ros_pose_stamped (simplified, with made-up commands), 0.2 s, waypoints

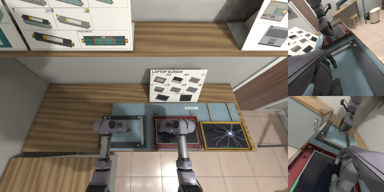R 349 -151 50, -5 -2 -100, 25 97 -3, 17, tips 15 24 109, 23 68 110, 5 44 75, -11 40 66, -27 38 60. L 349 150 50, -5 2 -100, -25 97 3, 17, tips 16 -24 109, 23 -68 110, 5 -44 74, -11 -40 66, -27 -38 60. Base. Head 0 64. Camera 222 0 917, 43 0 -90, 0 -100 0
right_pose: {position: {x: 0.3490, y: -0.1511, z: 0.0501}, orientation: {x: -0.124, y: -0.992, z: 0.013, w: 0.025}}
right_gripper: {position: 0.0167}
right_thumb: {thumb_x: 0.0151, thumb_y: 0.0243, thumb_z: 0.1086}
right_index: {index_x: 0.0228, index_y: 0.0683, index_z: 0.1099}
right_middle: {middle_x: 0.0050, middle_y: 0.0436, middle_z: 0.0746}
right_ring: {ring_x: -0.0113, ring_y: 0.0401, ring_z: 0.0663}
right_little: {little_x: -0.0270, little_y: 0.0376, little_z: 0.0598}
left_pose: {position: {x: 0.3490, y: 0.1497, z: 0.0498}, orientation: {x: 0.125, y: -0.992, z: -0.012, w: 0.024}}
left_gripper: {position: 0.0166}
left_thumb: {thumb_x: 0.0157, thumb_y: -0.0243, thumb_z: 0.1086}
left_index: {index_x: 0.0228, index_y: -0.0681, index_z: 0.1098}
left_middle: {middle_x: 0.0050, middle_y: -0.0436, middle_z: 0.0745}
left_ring: {ring_x: -0.0113, ring_y: -0.0400, ring_z: 0.0664}
left_little: {little_x: -0.0270, little_y: -0.0376, little_z: 0.0597}
base: {forward: 0.0000, left: 0.0000, turn_left: 0.000}
head: {pan: 0.001, tilt: 1.121}

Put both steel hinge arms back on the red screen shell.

right_pose: {position: {x: 0.3484, y: -0.1501, z: 0.0498}, orientation: {x: -0.124, y: -0.992, z: 0.013, w: 0.026}}
right_gripper: {position: 0.0170}
right_thumb: {thumb_x: 0.0154, thumb_y: 0.0239, thumb_z: 0.1084}
right_index: {index_x: 0.0229, index_y: 0.0682, index_z: 0.1096}
right_middle: {middle_x: 0.0050, middle_y: 0.0439, middle_z: 0.0747}
right_ring: {ring_x: -0.0113, ring_y: 0.0408, ring_z: 0.0662}
right_little: {little_x: -0.0271, little_y: 0.0368, little_z: 0.0597}
left_pose: {position: {x: 0.3482, y: 0.1507, z: 0.0498}, orientation: {x: 0.125, y: -0.992, z: -0.012, w: 0.024}}
left_gripper: {position: 0.0168}
left_thumb: {thumb_x: 0.0158, thumb_y: -0.0242, thumb_z: 0.1086}
left_index: {index_x: 0.0229, index_y: -0.0680, index_z: 0.1096}
left_middle: {middle_x: 0.0050, middle_y: -0.0442, middle_z: 0.0744}
left_ring: {ring_x: -0.0113, ring_y: -0.0400, ring_z: 0.0666}
left_little: {little_x: -0.0271, little_y: -0.0376, little_z: 0.0600}
base: {forward: 0.0001, left: 0.0577, turn_left: -0.001}
